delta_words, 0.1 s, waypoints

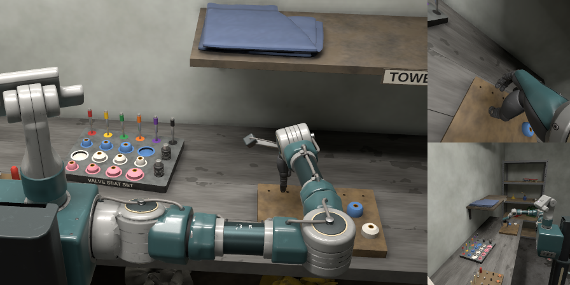R 199 964 1264, 0 100 3, 17 -3 98, 47, tips 16 15 125, 24 78 126, 7 78 125, -10 41 66, -21 39 60. Base. Camera 1058, 1 56 83, 100 -2 0

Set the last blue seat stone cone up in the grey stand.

R right 50 near 10 cw 5t500500500i500500500r500500499l499500499 B500499500
